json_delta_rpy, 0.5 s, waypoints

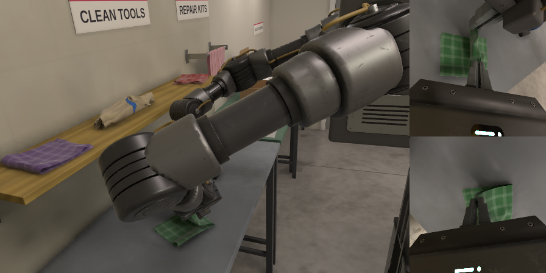R 582 52 92, 27 17 -95, -34 -91 -26, 6. L 491 97 99, 46 -55 -70, -57 -78 24, 2. Base. Camera 128 759 637, 38 -84 -38, -92 -38 -8

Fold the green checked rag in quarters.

{"right": {"position": {"x": 10.2, "y": 25.2, "z": -23.7}, "rotation": {"roll": 0.3, "pitch": -3.6, "yaw": 0.5}, "grip": 0.07}, "left": {"position": {"x": 11.6, "y": 29.4, "z": -23.0}, "rotation": {"roll": -2.4, "pitch": 0.5, "yaw": -2.0}, "grip": 0.00}}
